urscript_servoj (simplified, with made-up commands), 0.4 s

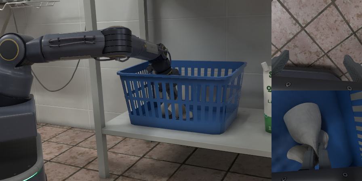R joints -62 -70 -96 75 -98 56 -62, 158 -795 300, 11 -38 -92, 40 -83 39, 7. L joints -40 64 -14 90 -7 38 38, 443 -48 306, 0 0 -100, 0 -100 0, 110. Torso joints 20. Camera -1184 -254 689, 94 -26 -23, -28 -96 -6
right: servoj([-1.0800, -1.2233, -1.6750, 1.3022, -1.7082, 0.9849, -1.0769])
right: rq_move(239)
left: servoj([-0.6925, 1.1144, -0.2440, 1.5784, -0.1236, 0.6558, 0.6676])
left: rq_move(0)
set_torso([0.020])

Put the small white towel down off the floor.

right: servoj([-1.0814, -1.2236, -1.6755, 1.3003, -1.7078, 0.9861, -1.0779])
right: rq_move(153)
